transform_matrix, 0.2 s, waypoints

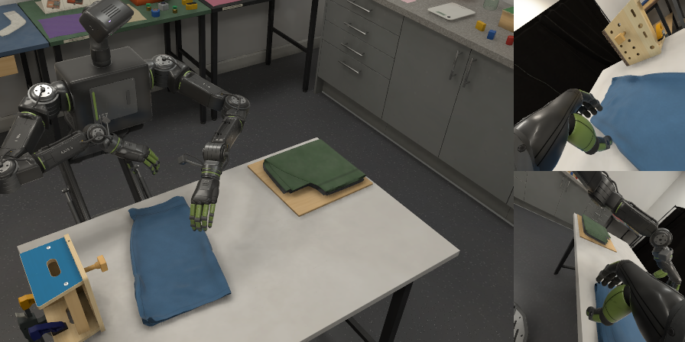R 303 6 117, 6 21 -97, 46 86 22, 52, tips 15 13 124, 21 80 125, 4 80 125, -13 81 121, -28 82 109. L 637 33 120, 29 -18 -94, -62 71 -33, 52, tips 15 -14 124, 21 -80 125, 4 -80 125, -13 -81 121, -28 -83 109. Base. Camera 1745 -577 1315, -63 47 -62, 56 83 5
right matrix: -0.884 0.463 0.059 0.303 0.464 0.859 0.214 0.006 0.049 0.217 -0.975 0.117; gripper: 0.052; thumb: 0.015 0.013 0.124; index: 0.021 0.080 0.125; middle: 0.004 0.080 0.125; ring: -0.013 0.081 0.121; little: -0.028 0.082 0.109
left matrix: -0.727 -0.622 0.291 0.637 -0.681 0.710 -0.182 0.033 -0.093 -0.331 -0.939 0.120; gripper: 0.052; thumb: 0.015 -0.014 0.124; index: 0.021 -0.080 0.125; middle: 0.004 -0.080 0.125; ring: -0.013 -0.081 0.121; little: -0.028 -0.083 0.109
base: 0.000 0.000 0.000

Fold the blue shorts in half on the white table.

right matrix: -0.849 0.526 0.054 0.316 0.524 0.824 0.214 -0.002 0.069 0.210 -0.975 0.115; gripper: 0.050; thumb: 0.015 0.015 0.124
left matrix: -0.699 -0.663 0.270 0.614 -0.713 0.678 -0.180 0.045 -0.064 -0.318 -0.946 0.118; gripper: 0.050; thumb: 0.015 -0.016 0.124; ring: -0.013 -0.080 0.121; little: -0.027 -0.082 0.109
